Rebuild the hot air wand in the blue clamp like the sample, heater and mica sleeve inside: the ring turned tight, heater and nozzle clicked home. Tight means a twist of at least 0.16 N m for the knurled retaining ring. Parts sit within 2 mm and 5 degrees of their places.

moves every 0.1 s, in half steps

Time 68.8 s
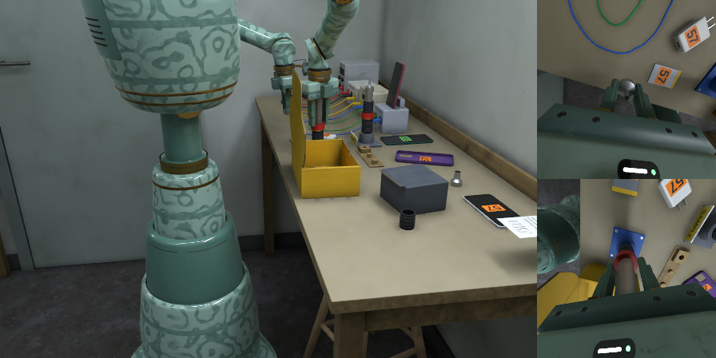C523 R533608599498600501588501547039e542510540 L516614654507600501521500402027e446529660

R499500508501614503500
R499500508502616501500
R501500509502616501500
R501500509502614501500
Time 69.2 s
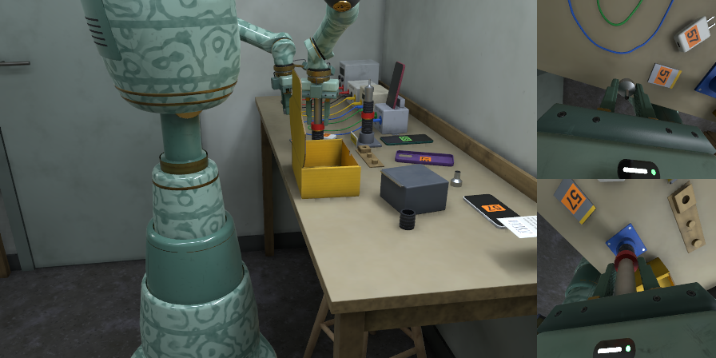C523 R532608599498600501593502462039e541513538 L516614654507600501521500402027e446529660

R502500507502614501500
R502502507502614501500
R502502507502616501500
R503502505502616501500
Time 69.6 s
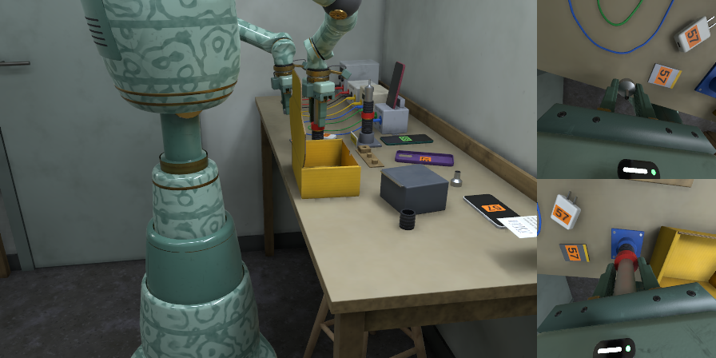C523 R532608599498600501531501405039e540517536 L516614655507600501521500402027e446529660

R503502505502616501500
R503502503502616501500
R501502503502616501500
R499502504501610503500
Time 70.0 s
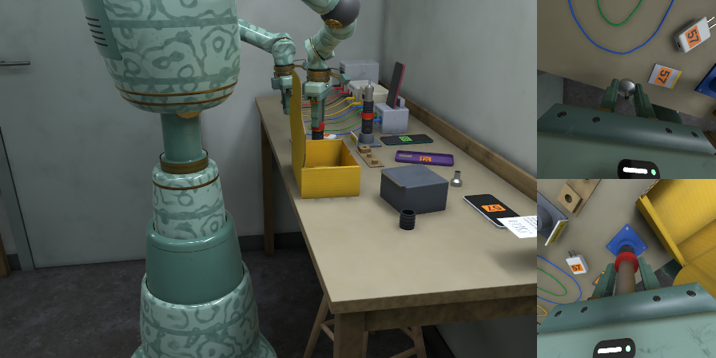C523 R533608600498600501449500414040e539522533 L516614655507600501521500402027e446529660

R499502504499570502500
R499502502500526500500
hold
hold
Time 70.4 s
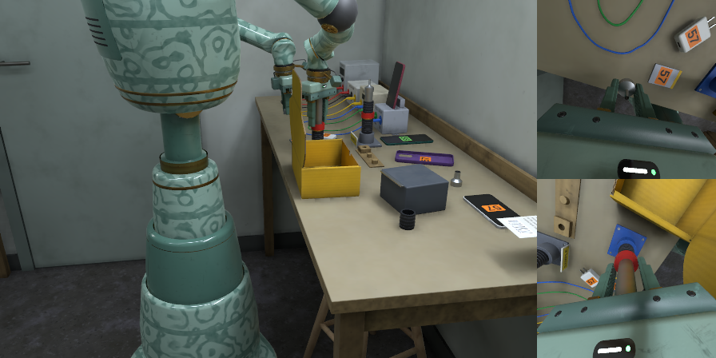C523 R532608600498600501426499433039e538524532 L516614655507600501521500402027e446529660

R502502501500502500520
hold
hold
hold
hold
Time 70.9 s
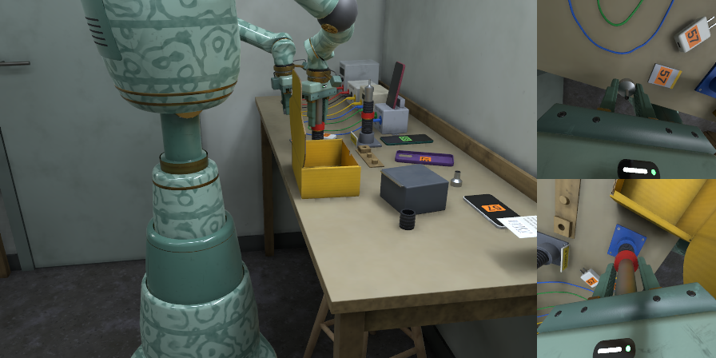C523 R533608600498600501426499433053e538524533 L516614655507600501521500402027e446529660

hold
R500496500500494500500
R498484499503456499500
R500472500503416499500
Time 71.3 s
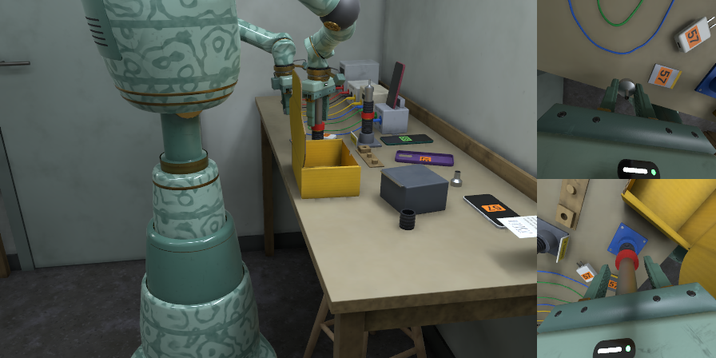C523 R533606600498600502443501418059e539523532 L516614655507600501521500402027e446529660

R500452500501398498500
R499436502501394498500
R499430502500394500500
R501432498500400500500
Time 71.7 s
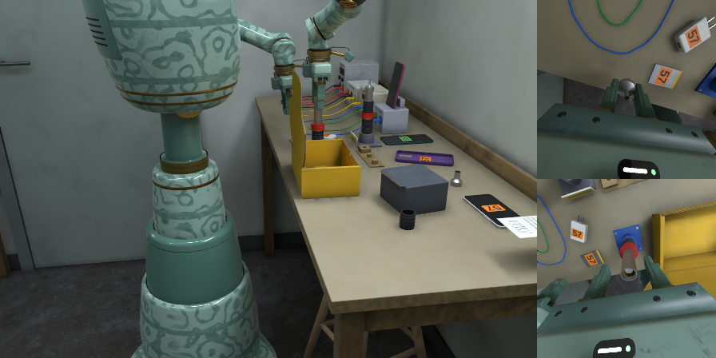C523 R533593600498600502520503402059e545511533 L516614655507600501521500402027e446529660

R502442486501438498500
R507456471501478498500
R520470439501492496500
R530480409504490495500
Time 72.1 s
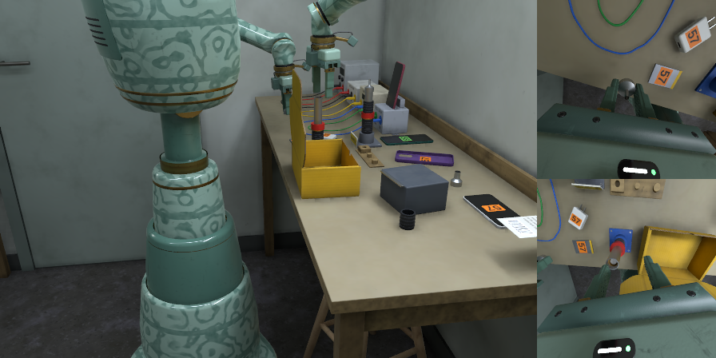C523 R535584593500600503540503408059e551502525 L516614655507600501521500402027e446529660

R534488395504488493500
R533494393504490493500
R532498395504490493500
R532500395502490492500
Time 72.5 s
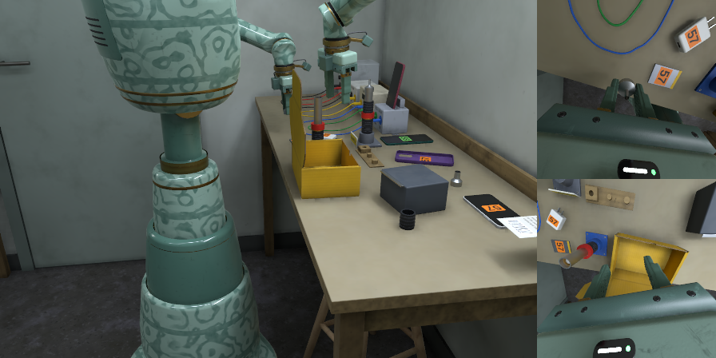C523 R544583567506600508549504413059e556497501 L516614655507600501521500402027e446529660

R534502395502490494500
R535506394502488494500
R533510393502488492500
R532512395504490493500
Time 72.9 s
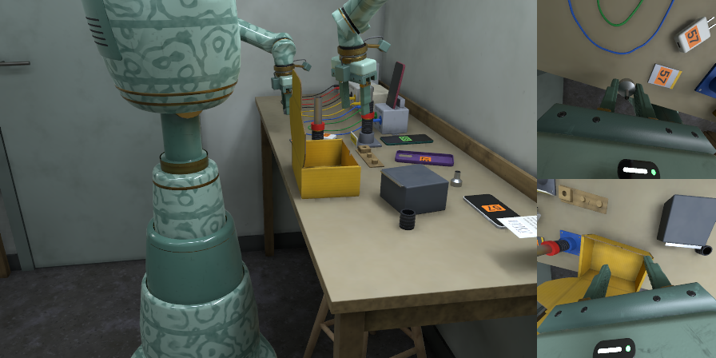C523 R552584544510599512556504417059e552494477 L516614655507600501521500402027e446529660

R532516395504490493500
R532518395502488492500
R532522395502488492500e453484424
R532526397504490493500e454484434
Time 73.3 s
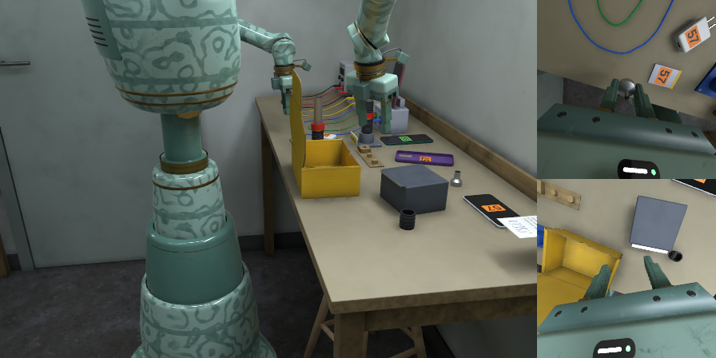C523 R560589521514598516564503423059e541491457 L516614655507600501521500402027e446529660

R532532401504490493500
R532538403504490493500
R529546404503490490500
R527554410503488490500
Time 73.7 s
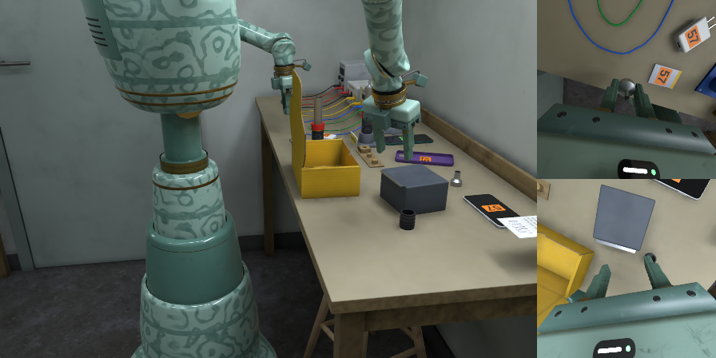C523 R566597502518596520569502427059e533491447 L516614655507600501521500402027e446529660

R526568422504488493500
R522578438504490493500
R515574461502490492500e510544522
R509560480502492494500
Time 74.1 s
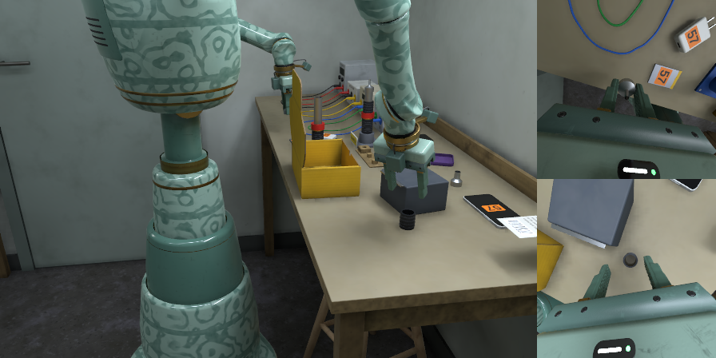C523 R571616488521594525575501434059e535497450 L516614655507600501521500402027e446529660

R502534492
R502512501
hold
hold
hold
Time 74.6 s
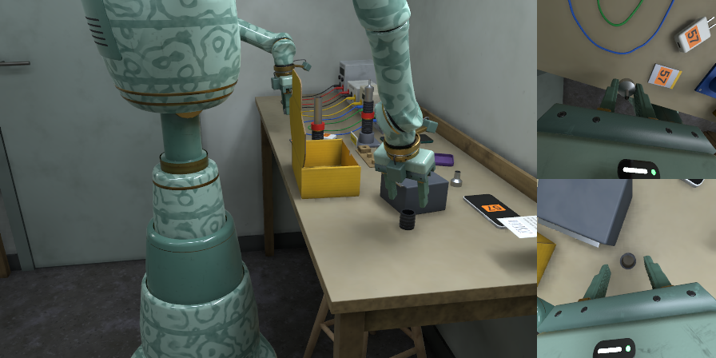C523 R571619488522594526576500435059e536501453 L516614655507600501521500402027e446529660

R506524506
R511548510501500498500
R510546508
R504532501
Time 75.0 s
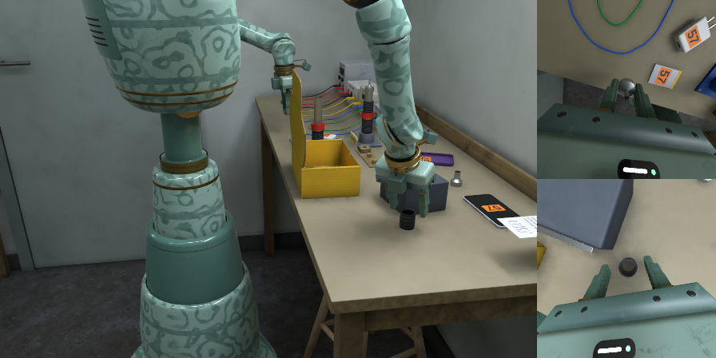C523 R573626489522594526575500434059e538507459 L516614655507600501521500402027e446529660

R500520500
R498514499
R501508498
hold
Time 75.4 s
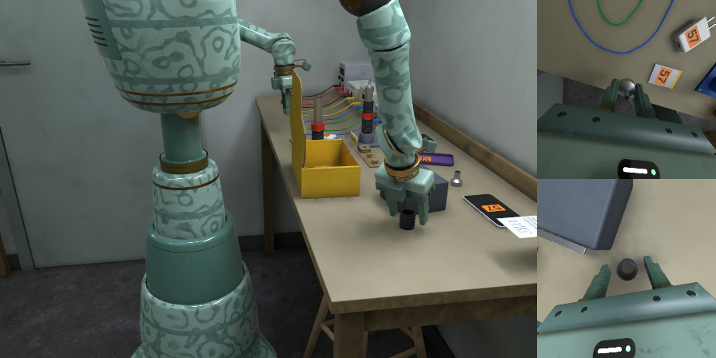C523 R573630489523594526575500434059e539510462 L516614655507600501521500402027e446529660

hold
R500500500500500500467
hold
hold
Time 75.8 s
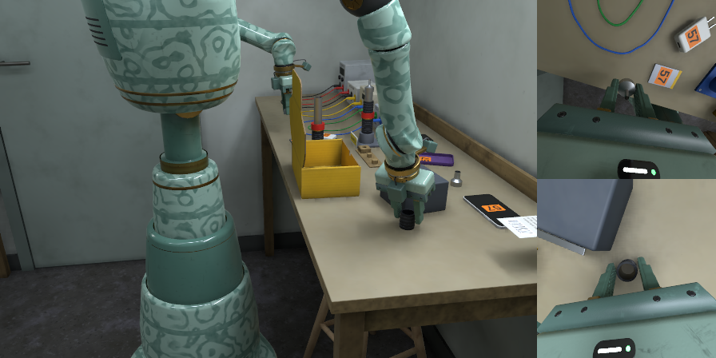C523 R573630489523594526575500434031e539510462 L516614655507600501521500402027e446529660

hold
R498494499
R494476498500498500494
R487456500500494500500
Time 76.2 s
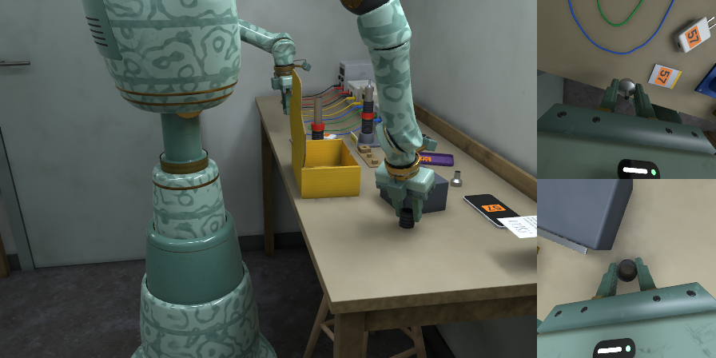C523 R573628489522594526576500435031e538508460 L516614655507600501521500402027e446529660

R475428505500490500500
R465408510500486500500
R457404522502482501500
R452408537501482503500
